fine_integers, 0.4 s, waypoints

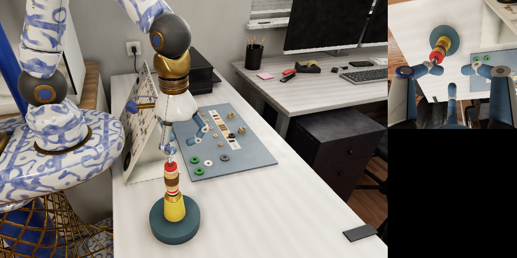R 365 -224 242, 1 0 -100, 60 80 0, 37, tips 0 -26 133, 23 13 133, -23 13 132. Base. Camera 284 -670 607, 21 79 -57, 96 -27 -1
36471,-22357,24187,10003,29721,8,3714,0,-2648,13278,2337,1295,13272,-2312,1300,13226,0,0,0

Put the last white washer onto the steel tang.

42096,-15695,15659,2273,31244,-85,3723,0,-2641,13278,2342,1305,13264,-2317,1313,13220,12,16,-1
